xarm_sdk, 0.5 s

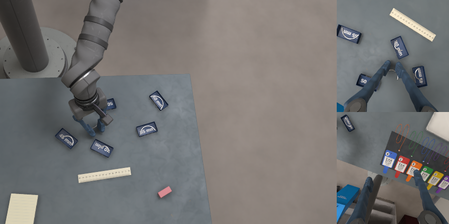R 420 -341 207, 0 0 -100, 2 -100 0, 124. L 688 -54 19, 29 -3 -96, -10 -99 0, 15. Camera 982 -226 1110, -18 34 -92, 60 78 17
right.set_servo_cartesian([420.1, -340.9, 206.6, 180.0, 0.2, 1.3])
right.set_gripper_position(850)
left.set_servo_cartesian([688.2, -54.2, 19.0, -179.9, -16.8, -5.8])
left.set_gripper_position(103)

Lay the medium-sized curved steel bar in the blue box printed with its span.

right.set_servo_cartesian([420.1, -341.0, 206.5, 180.0, 0.2, 1.3])
left.set_servo_cartesian([667.6, -53.5, 13.4, -180.1, -17.2, -5.5])
